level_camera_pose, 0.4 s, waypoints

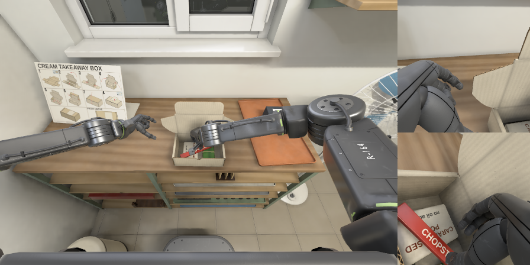R -4 559 378, 6 100 3, -49 0 87, 33, tips 12 16 105, 17 62 105, 3 62 105, -11 62 102, -23 63 91. L -177 470 390, 66 74 11, 16 0 -99, 48, tips 13 2 104, 12 -81 105, 5 -37 63, -8 -34 55, -18 -32 50. Base. Head 0 52. Camera 1403, 0 78 62, 100 0 0
R499640344506600503451500587033t500500500i500500500m500500500r500500500l500500500 L456618347566574511516500401048t500500500i500500500m500500500r500500500l500500500 B500500500 E500500

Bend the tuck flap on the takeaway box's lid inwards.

R499628338506600503450500587034t500499499 L456618347567574511516499401048m500501499l500500498 E497497
